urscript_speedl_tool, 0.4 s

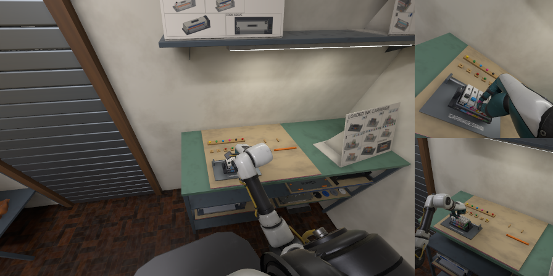R 150 562 425, -5 100 7, -5 -7 100, 0, tips 16 36 125, 16 52 126, 7 44 66, -10 42 59, -21 40 54. Base. Camera 665, 0 69 72, 100 0 0

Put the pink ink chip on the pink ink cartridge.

speedl(in_tool([0.001, 0.001, 0.003, -0.01, -0.05, -0.01]), a=5)
rq_move(255)
set_thumb([0.000, 0.000, 0.000])
set_index([0.000, 0.000, 0.000])
set_middle([0.000, 0.000, 0.000])
set_ring([0.000, 0.000, 0.000])
set_little([0.000, 0.000, 0.000])
set_base([0.000, 0.000, 0.000])
